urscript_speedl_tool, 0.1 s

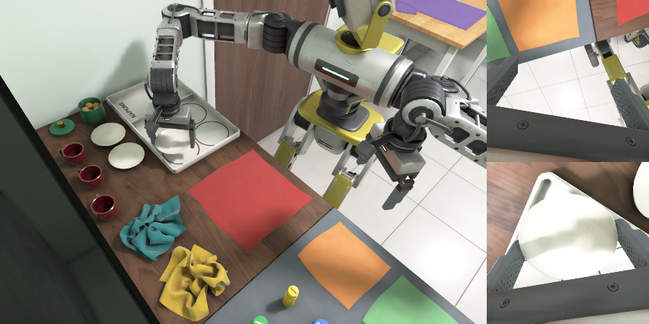R -169 681 647, 0 100 0, -100 0 8, 103. L 306 528 408, 0 100 0, -21 0 98, 110. Base. Camera 750, 4 76 65, 100 -5 0

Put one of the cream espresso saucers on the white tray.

speedl(in_tool([-0.055, -0.029, 0.055, -0.07, 0.04, -0.10]), a=5) # right
rq_move(25) # right
speedl(in_tool([0.000, 0.000, 0.000, 0.00, 0.00, 0.00]), a=5) # left
rq_move(0) # left
set_base([0.000, 0.000, 0.00])
